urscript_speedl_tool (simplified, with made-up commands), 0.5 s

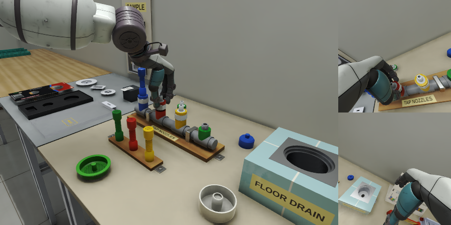R 308 23 225, 0 100 0, 77 0 64, 119, tips 21 -14 152, 30 130 154, 6 130 155. L -26 274 662, -1 100 0, -49 0 -87, 26, tips 22 -34 153, 34 -80 155, 9 -81 154. Base. Camera 379, 0 43 90, 100 0 0

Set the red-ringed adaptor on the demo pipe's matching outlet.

right: speedl(in_tool([0.000, 0.000, 0.000, 0.00, 0.00, 0.00]), a=5)
right: rq_move(0)
right: set_thumb([0.000, 0.000, 0.000])
right: set_index([0.000, 0.000, 0.000])
right: set_middle([0.000, 0.000, 0.000])
left: speedl(in_tool([0.001, 0.001, -0.002, 0.00, 0.00, 1.25]), a=5)
left: rq_move(230)
left: set_thumb([0.000, 0.000, 0.000])
left: set_index([0.000, 0.000, 0.000])
left: set_middle([0.000, 0.000, 0.000])
set_base([0.000, 0.000, 0.000])
